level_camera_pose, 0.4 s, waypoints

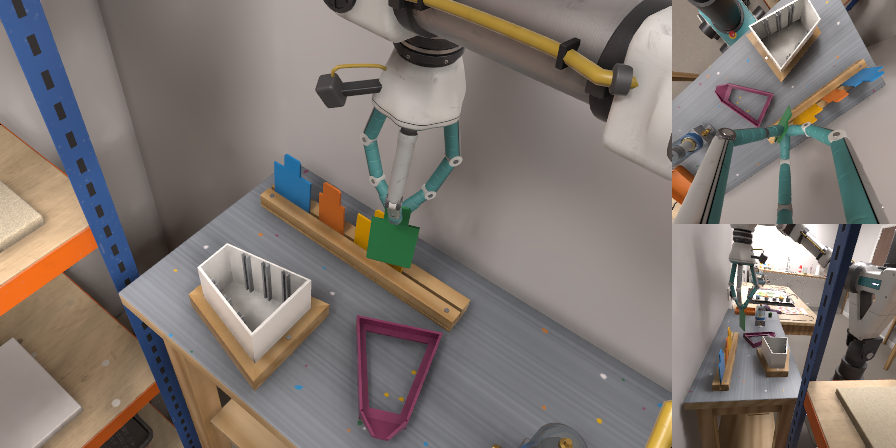R 87 473 426, 0 100 0, 29 0 96, 0, tips 0 -6 199, 4 4 198, -3 4 199. Camera 1503, 3 76 65, 100 -4 0
R522618356500600500529500596000t500500500i500500500m500500500

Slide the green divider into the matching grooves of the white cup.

R494615355500600500461500592035t500524489i473483485m525479484
